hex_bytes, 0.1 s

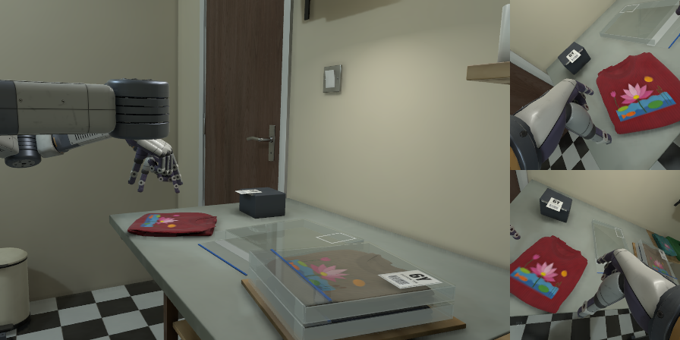R -242 166 1007, -4 99 16, 99 2 13, 72, tips 15 -12 123, 15 105 124, 6 44 74, -10 40 66, -21 39 60. L -285 227 1224, -1 99 -15, -99 -3 -17, 65, tips 15 7 124, 15 -101 125, 6 -44 74, -10 -40 66, -22 -39 60. Base. Camera 1118, 0 13 99, 100 -3 0

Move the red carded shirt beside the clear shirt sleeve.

7BE7E69148037F280E40A8008008008008008008008008008008008008008008007BE7C586B8137F8811545800800800800800800800800800800800800800800800800800800
